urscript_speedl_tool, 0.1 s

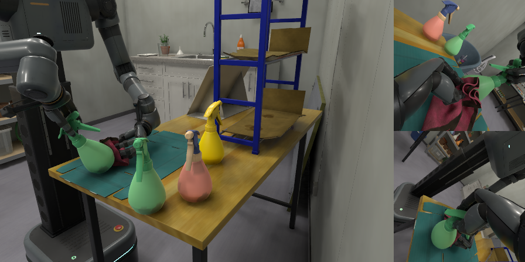R -361 252 735, 21 92 34, -47 -21 86, 11, tips 16 28 123, 24 56 125, 6 54 124, -13 50 120. L -267 352 822, -76 22 -61, -64 -14 76, 2, tips 14 -28 123, 23 -46 123, 6 -47 124, -12 -44 119. Base. Camera 413, 0 34 94, 100 1 0

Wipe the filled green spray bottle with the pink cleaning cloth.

speedl(in_tool([0.000, 0.000, 0.000, 0.00, 0.00, 0.00]), a=5) # right
rq_move(255) # right
set_thumb([0.000, 0.000, 0.000]) # right
set_index([0.000, 0.000, 0.000]) # right
set_middle([0.000, 0.000, 0.000]) # right
set_ring([0.000, 0.000, 0.000]) # right
speedl(in_tool([0.000, 0.000, 0.000, 0.00, 0.00, 0.00]), a=5) # left
rq_move(255) # left
set_thumb([0.000, 0.000, 0.000]) # left
set_index([0.000, 0.000, 0.000]) # left
set_middle([0.000, 0.000, 0.000]) # left
set_ring([0.000, 0.000, 0.000]) # left
set_base([0.000, 0.000, 0.00])
